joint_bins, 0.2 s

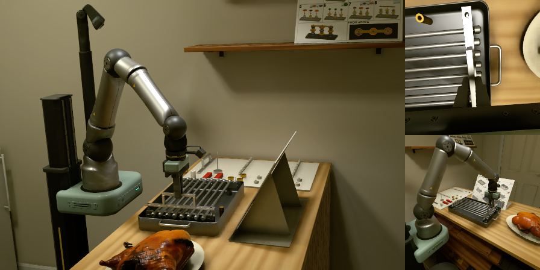R joints 26 22 -3 107 2 51 -32, 464 -234 125, 1 0 -100, 3 -100 0, 9. Torso joints 496. Base. Camera 1052 -1711 690, -31 92 -23, 95 31 -4

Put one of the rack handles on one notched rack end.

128 129 128 129 128 126 128 0 128 128 128 128
